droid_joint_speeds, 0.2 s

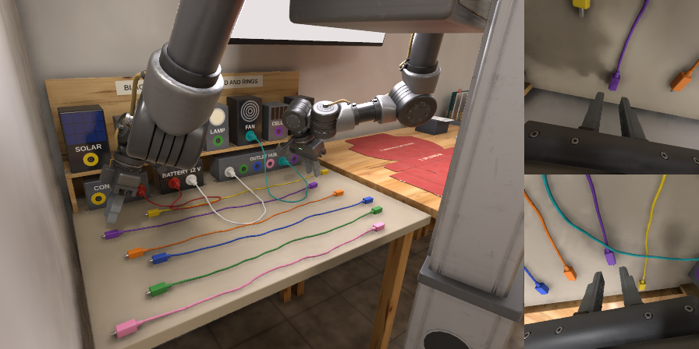R joints 3 26 -40 99 27 -106 114, 351 -331 61, -10 -39 -91, 97 -23 0, 25. L joints 29 3 -41 58 30 -84 75, 574 223 60, 15 38 -91, -93 36 0, 25. Torso joints 918. Base. Camera -107 530 437, 57 -73 -38, -79 -62 2

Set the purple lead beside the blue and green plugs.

[-0.06, -0.07, 0.10, -0.26, 0.03, 0.25, -0.08, 0.77, 0.00, -0.10, 0.10, -0.28, -0.07, 0.22, 0.04, 0.77, 0.000, 0.000, 0.000, 0.00]
